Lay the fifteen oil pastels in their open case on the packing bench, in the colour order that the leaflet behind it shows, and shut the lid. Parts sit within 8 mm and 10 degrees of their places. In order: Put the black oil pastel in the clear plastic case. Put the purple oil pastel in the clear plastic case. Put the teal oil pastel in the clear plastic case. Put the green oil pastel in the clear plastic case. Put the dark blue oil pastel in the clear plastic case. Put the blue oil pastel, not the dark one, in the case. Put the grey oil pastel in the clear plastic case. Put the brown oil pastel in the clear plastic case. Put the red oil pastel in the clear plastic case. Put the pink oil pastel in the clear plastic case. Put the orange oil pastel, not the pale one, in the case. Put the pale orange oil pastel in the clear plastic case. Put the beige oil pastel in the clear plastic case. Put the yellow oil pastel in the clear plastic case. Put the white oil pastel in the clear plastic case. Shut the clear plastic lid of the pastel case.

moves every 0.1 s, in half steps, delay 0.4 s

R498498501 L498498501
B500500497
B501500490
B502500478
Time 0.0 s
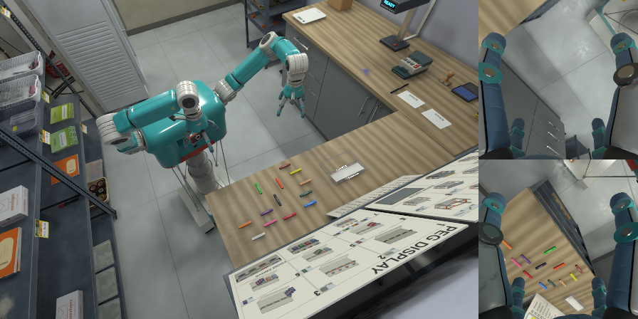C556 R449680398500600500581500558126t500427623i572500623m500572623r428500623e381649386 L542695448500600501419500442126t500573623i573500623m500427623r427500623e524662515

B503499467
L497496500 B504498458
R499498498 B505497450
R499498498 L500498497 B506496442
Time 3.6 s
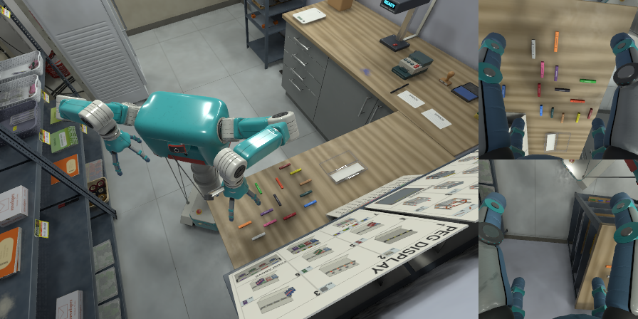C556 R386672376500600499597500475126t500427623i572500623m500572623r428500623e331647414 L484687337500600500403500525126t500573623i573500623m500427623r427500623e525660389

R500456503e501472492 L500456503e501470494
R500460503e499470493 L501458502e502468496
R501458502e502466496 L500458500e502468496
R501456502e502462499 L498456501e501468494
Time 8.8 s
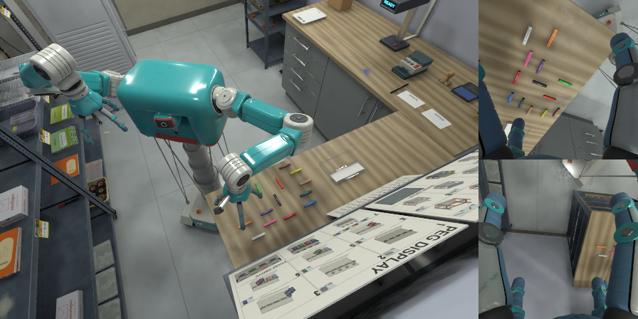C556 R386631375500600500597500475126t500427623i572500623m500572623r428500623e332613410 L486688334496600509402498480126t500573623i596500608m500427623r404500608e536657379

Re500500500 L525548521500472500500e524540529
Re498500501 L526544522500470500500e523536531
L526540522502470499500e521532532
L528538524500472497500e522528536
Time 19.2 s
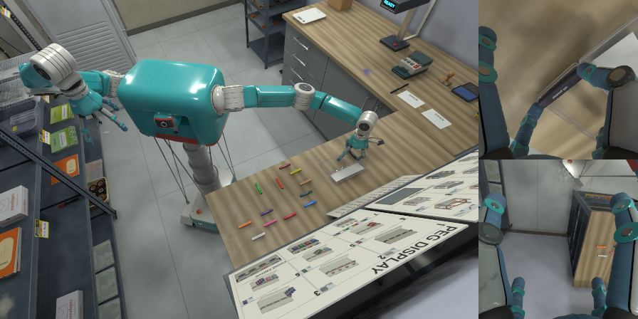C556 R386631376500600500597500475126t500427623i572500623m500572623r428500623e332612410 L618752419501600498541498409056t500535623i579500620m500465623r414500617e555690456

hold
Li504500497r497500498
L500496500t500503500i510500494m500497500r495500496
L500486500i511500493m500497500r493500494
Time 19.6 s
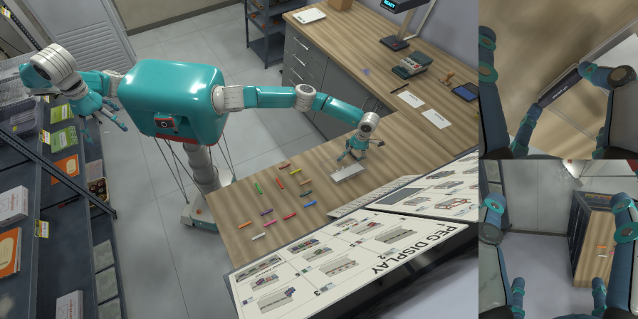C556 R386631376500600500597500475126t500427623i572500623m500572623r428500623e332612410 L618752419500600499541499409061t500537623i580500620m500463623r414500617e555690455

L495474497500502500500i511500492r494500495
L480466488500508500500i507500494r494500495e497494521
L460464476500518500500i505500496e494494531
L436468460500528500500r494500495e492494535
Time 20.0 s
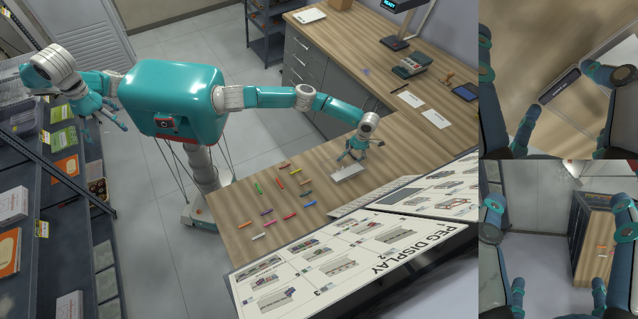C556 R386631376500600500597500475126t500427623i572500623m500572623r428500623e332613410 L618751419500600499541499409067t500541623i588500615m500461623r411500615e555689455

L415472443500536500500r495500495e491498530
L401480436500540500500r497500497e494502521
L399486433500544500500r498500498e495504512
L396494433501544502500r497500497
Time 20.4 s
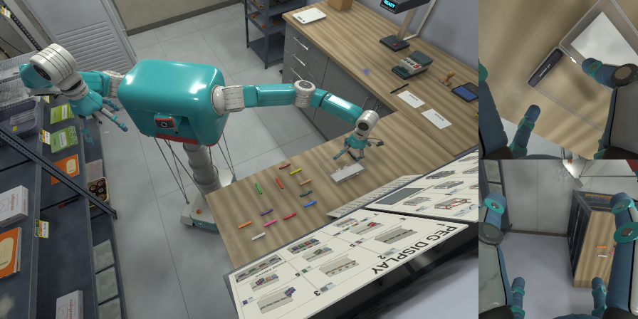C556 R386631376500600500597500475126t500427623i572500623m500572623r428500623e332613410 L610744414500600499529499404068t500541623i596500609m500460623r407500612e554687461

L396498433501544502500r497500497
L397498432500544500500i500500499
L397498432498544501500r497500497
L396496430498544501500i501500499
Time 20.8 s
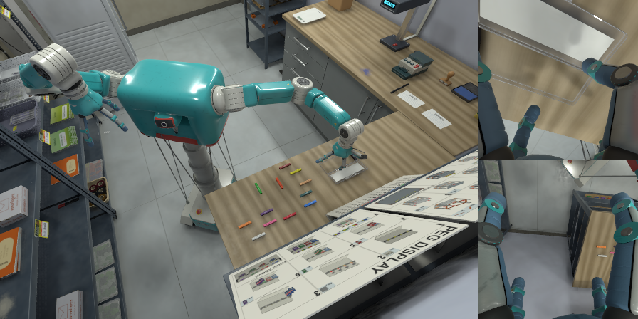C556 R386631376500600500597500475126t500427623i572500623m500572623r428500623e332613410 L587741400500600500497500400068t500541623i596500609m500460623r407500611e553688464

L394498431500544500500i503500497
L394498431501542502500i503500497
L394500431500542503500i503500497
L394502431498544501500
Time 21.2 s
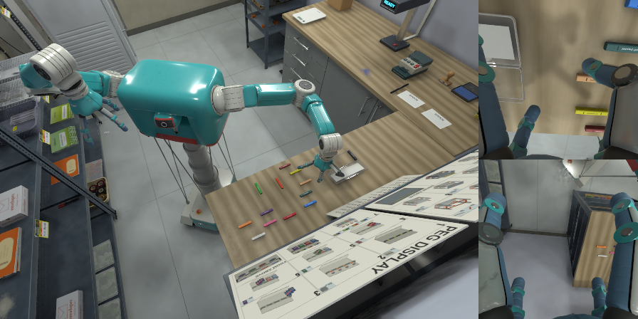C556 R386631376500600500597500475126t500427623i572500623m500572623r428500623e332613410 L565741385500600499465500406068t500541623i594500611m500460623r407500611e555688458

L396506433500544500500e503498407
L396508433500544500500
L396510433498544501500
L401512436498542501500e483510400
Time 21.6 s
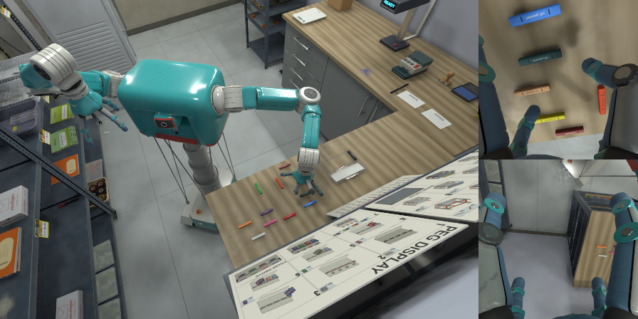C556 R386631376500600500597500475126t500427623i572500623m500572623r428500623e332613410 L542742371500600500437500423068t500541623i594500611m500460623r407500611e558686442

L412510443500536503500e475526409
L436508460500526503500e476530437
L461504475498516501500
L481500490498508501500
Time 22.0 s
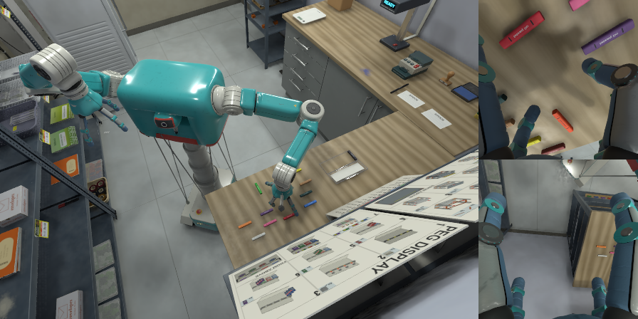C556 R386631376500600500597500475126t500427623i572500623m500572623r428500623e332613410 L520745357501600500415501447068t500541623i594500611m500460623r407500611e556686419

L494498499
hold
hold
L498510501
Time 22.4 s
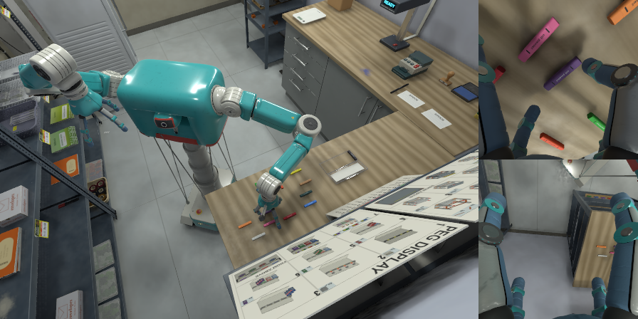C556 R386631376500600500597500475126t500427623i572500623m500572623r428500623e332613410 L510746350500600500409500459068t500541623i594500611m500460623r407500611e552691410

L498524501
L498530501
L498528501t500496500i502500498m500504500r497500497
L500518500t500495500m500505500
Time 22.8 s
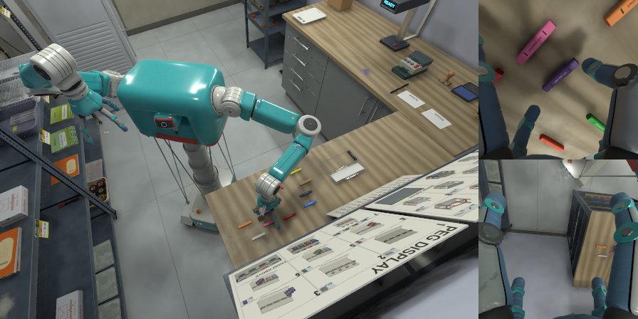C556 R386631376500600500597500475126t500427623i572500623m500572623r428500623e332613410 L510747350500600500409500459068t500541623i594500611m500460623r407500611e552691410

L500508500t500494500m500505500
L500502500t500499500m500501500
Lt500495499i502500498m500507499r498500498
Lt500493498i499500501m500510498r501500500
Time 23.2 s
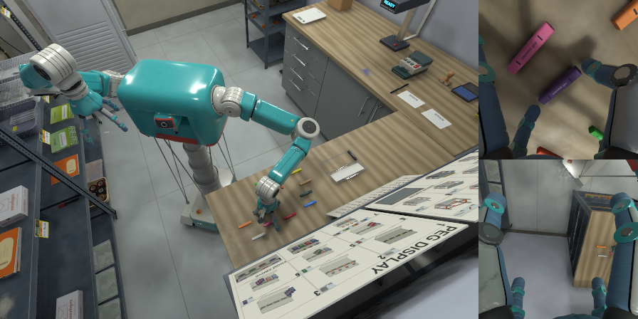C556 R386631376500600500597500475126t500427623i572500623m500572623r428500623e332613410 L510753350500600500409500459062t500538624i593500611m500463623r407500612e551694410

Li497500503r503500502
L500496503t500493499i496500503m500509498r503500502
L500484503i496500503r501500501
L504470505500498500500i497500502
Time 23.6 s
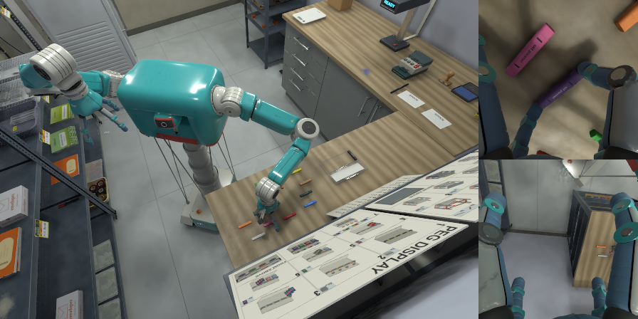C556 R386631376500600500597500475126t500427623i572500623m500572623r428500623e332613410 L510754350500600500409500459057t500535623i593500612m500465623r409500613e551695410

L519460513500492500500i496500503r499500499
L540458527500484500500
L567460543500472500500e529458570
L587466558498464501500t500494498i500500499r502500501e527464592
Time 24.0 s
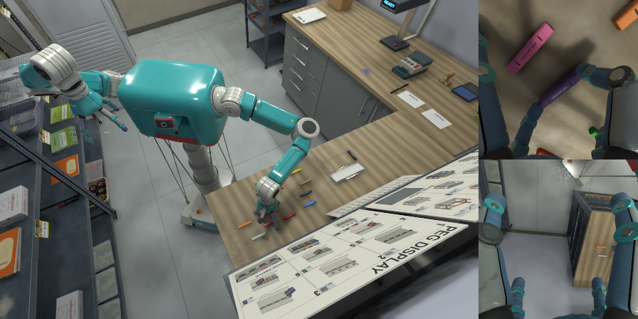C556 R386631375500600500597500475126t500427623i572500623m500572623r428500623e332613410 L510751351500600500409500459056t500535623i588500615m500465623r413500616e551693410

L599476566500458503500i501500499r504500502e520484606
L601486567500456503500
L604494567500456500500i496500502r504500502
L604496567499456498500i496500502r504500502
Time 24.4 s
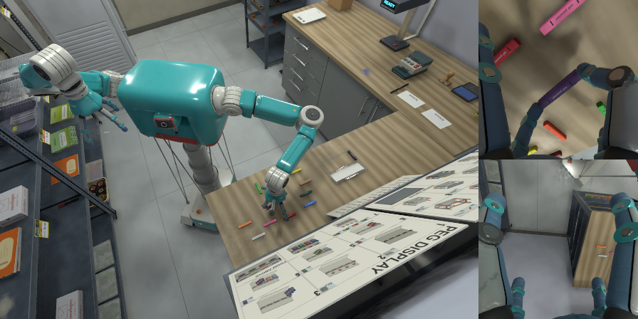C556 R386631376500600500597500475126t500427623i572500623m500572623r428500623e332613410 L526742361499600499421498439056t500534623i585500617m500465623r414500617e557684424

L604498570500456500500
L604498570500456500500i496500502
L601498567500456500500
L601498567499458498500
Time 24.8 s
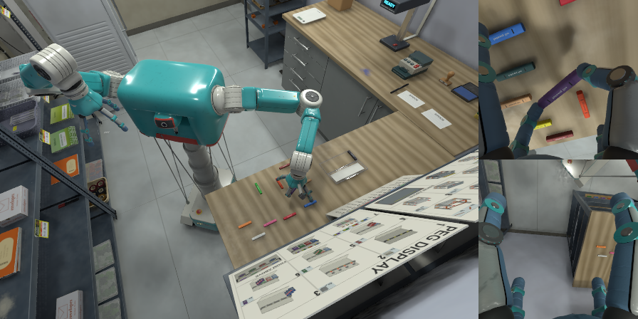C556 R386631376500600500597500475126t500427623i572500623m500572623r428500623e332613410 L545741373498600497441497419056t500534623i583500618m500465623r419500619e557686446

L601500567499458498500e479530543
L603502568497456500500e481532531
L599504566498456501500e488514523
L599506566500456500500e494502515
